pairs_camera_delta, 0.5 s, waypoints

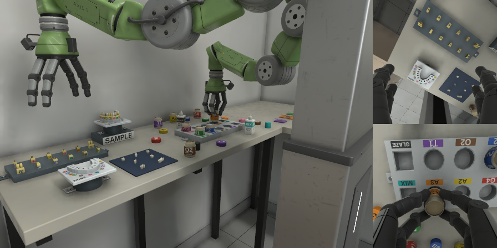R 123 -49 1115, -1 97 25, -71 17 -68, 12, tips 19 -14 145, 18 14 145, -18 13 145, -18 -14 145. L -303 -69 626, 0 97 25, 23 -25 94, 126, tips 18 74 147, 18 -74 147, -18 -74 147, -18 74 147. Base. Camera 304, 1 -97 -26

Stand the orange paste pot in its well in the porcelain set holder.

R: position x=-2 y=+9 z=+3 rotation rx=+0.2 ry=+0.2 rz=+0.1 grip=-12 thumb thumb_x=+0 thumb_y=+11 thumb_z=-4 index index_x=+0 index_y=-16 index_z=-7 middle middle_x=+0 middle_y=-16 middle_z=-7 ring ring_x=+0 ring_y=+17 ring_z=-7 | L: position x=+0 y=+0 z=+0 | base forward=+0 left=+0 turn_left=+0.0
